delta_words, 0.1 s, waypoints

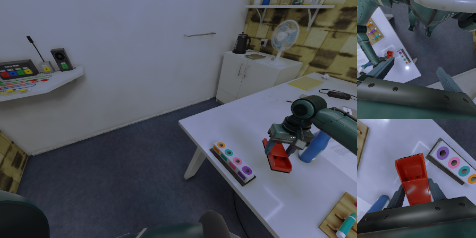R 379 435 333, 1 100 -1, -97 1 23, 57. L 84 -55 160, 0 100 0, -98 0 21, 110. Base. Head 12 39. Camera 558, 0 63 78, 100 0 0

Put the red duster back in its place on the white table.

R tipaway 0 close 10 L right 0 B516505419 E499499
